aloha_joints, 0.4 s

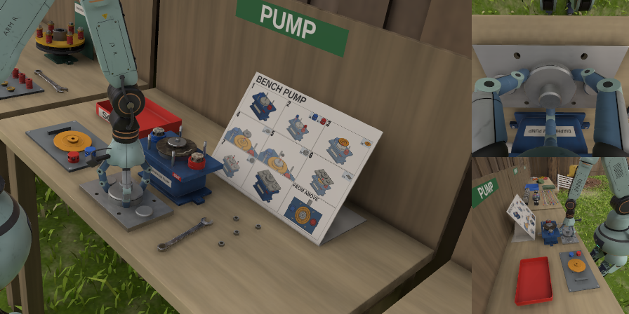R joints 15 20 138 7 15 -82, 298 -83 28, 1 0 -100, 49 87 0, 76, tips 0 -45 146, 38 23 146, -42 25 146. Torso joints 288. Base. Camera -324 -1022 758, 64 60 -48, 73 -68 12
[0.256, 0.342, 2.415, 0.121, 0.257, -1.426, 0.54, 0.000, -0.045, 0.146, 0.038, 0.023, 0.146, -0.042, 0.025, 0.146, 0.288, 0.000, 0.000, 0.000]

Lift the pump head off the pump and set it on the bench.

[0.257, 0.345, 2.414, 0.128, 0.256, -1.434, 0.62, 0.000, -0.053, 0.146, 0.046, 0.027, 0.147, -0.047, 0.028, 0.146, 0.287, 0.000, 0.000, 0.000]
